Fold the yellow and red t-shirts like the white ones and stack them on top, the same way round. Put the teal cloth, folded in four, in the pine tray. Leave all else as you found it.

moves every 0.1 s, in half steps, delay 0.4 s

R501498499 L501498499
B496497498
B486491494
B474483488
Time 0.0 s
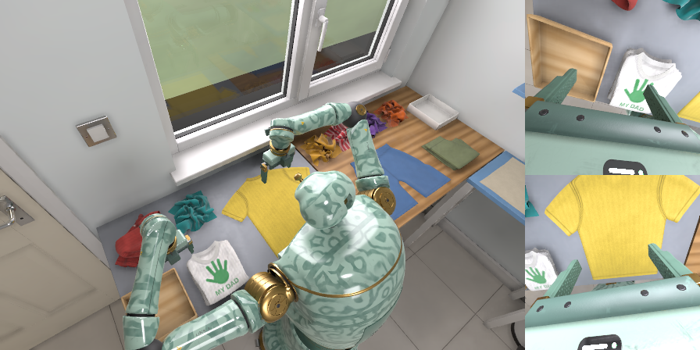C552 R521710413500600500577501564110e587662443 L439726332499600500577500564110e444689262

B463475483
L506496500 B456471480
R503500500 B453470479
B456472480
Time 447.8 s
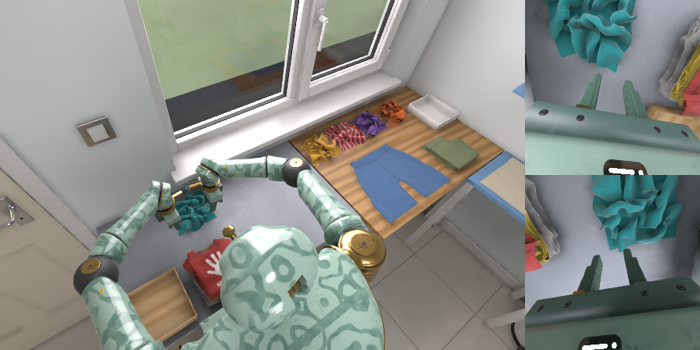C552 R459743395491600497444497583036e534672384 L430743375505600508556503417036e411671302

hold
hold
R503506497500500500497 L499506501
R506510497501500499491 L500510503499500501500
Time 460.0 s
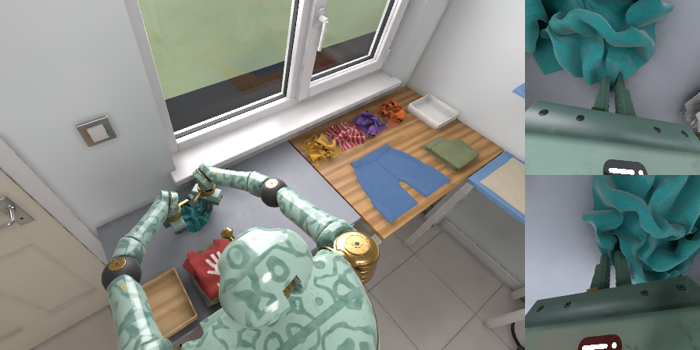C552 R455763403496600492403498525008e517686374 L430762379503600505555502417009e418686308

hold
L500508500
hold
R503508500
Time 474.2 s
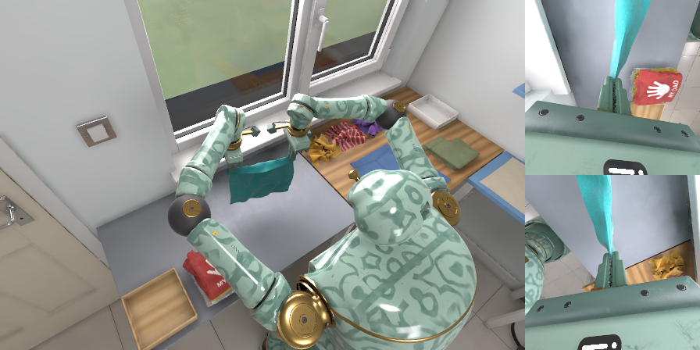C552 R534688412499600502471497596002e606642420 L483687397499600502529502404002e465639326

R507518447494520500500 L503518484496520499500
R506520449494520500500 L505520483496520499500
R507524450494518500500e486536504 L505522483494518500500
R506524452497516500500e475578504 L503522484496516502500
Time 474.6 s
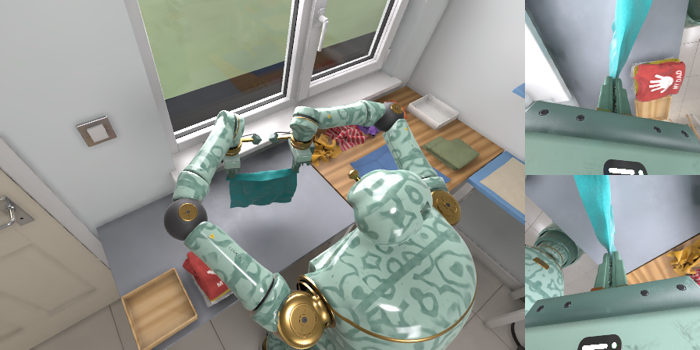C552 R536691401500600499486501599002e605645421 L483690393500600499514499401002e463640324

R505522456497516500500e469608502 L505522486497516500500
R502522459494518500500e466606493 L505522486497516500500
R502522462494516500500e471586487 L504522487496514499500
R501522463497514500500e474572484 L505520488497512500500
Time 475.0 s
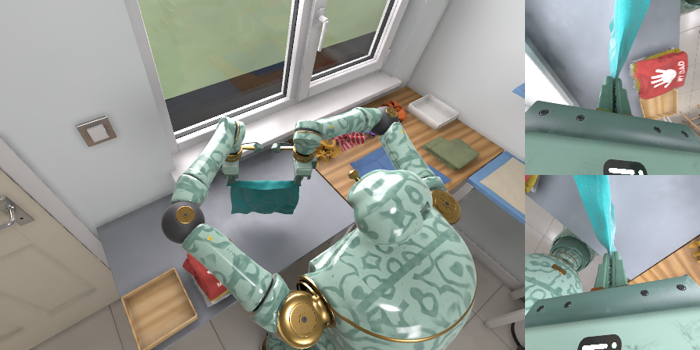C552 R538695390500600496500504600002e603650421 L483695390500600496500496400002e462642323

R503520467497512500500e478558483 L507518490497510500500
R501518472497510500500e484546485 L505516491497510500500
R500514479497506500500e487536488 L504514493497508500500
R501512482499506501500e490528491 L504512493499506501500
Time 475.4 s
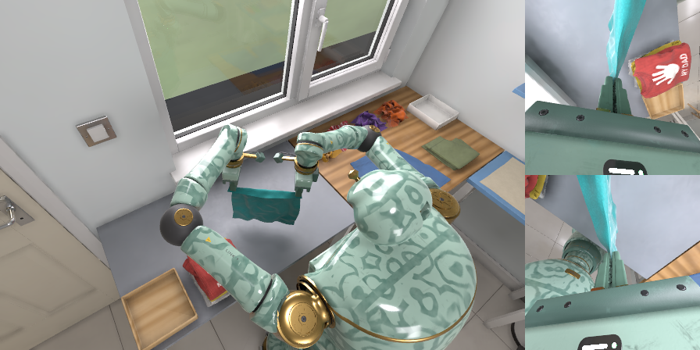C552 R539700381499600493511507599002e597671420 L484700387499600493489493401002e461644322

Re495516493
R501500496 L501500499500502500500
hold
hold
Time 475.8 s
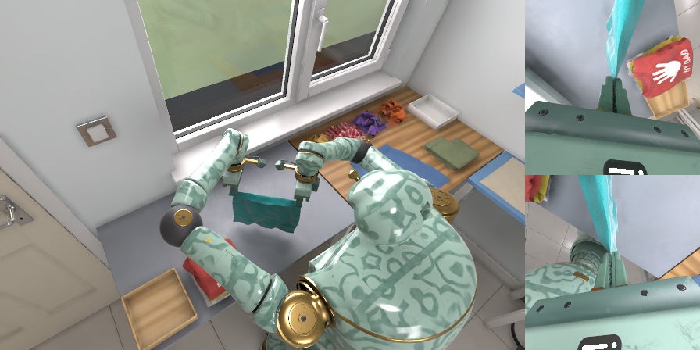C552 R539704376499600491518509598002e593681417 L485703385499600491482491402002e461645322

hold
hold
hold
hold
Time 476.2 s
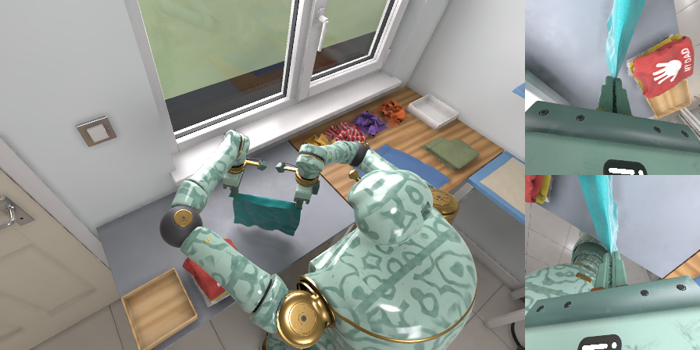C552 R539705374498600491520509598002e592683416 L485704385498600491480491402002e461645322

hold
hold
hold
R502506504 L502504504
